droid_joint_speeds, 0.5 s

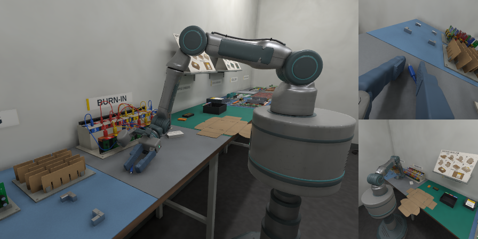R joints -26 70 93 100 63 12, 485 462 821, -13 91 -40, 98 18 9, 30. Torso joints 244. Base. Camera -38 881 1177, 55 -79 -27, -82 -58 0

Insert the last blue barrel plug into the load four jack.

[0.00, -0.01, 0.01, 0.01, -0.01, -0.02, 1.00, 0.000, 0.000, 0.000, 0.000]
